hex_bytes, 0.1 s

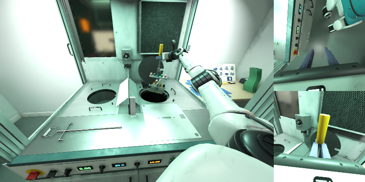R 195 153 872, -39 26 88, 91 0 41, 12. L -322 309 -24, 0 100 0, 45 0 -89, 48. Base. Head -43 30. Camera 1380, 0 50 87, 100 0 0

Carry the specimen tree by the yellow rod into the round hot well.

7E37FB80C800800800FFF8008008008008008009F3800800800800800
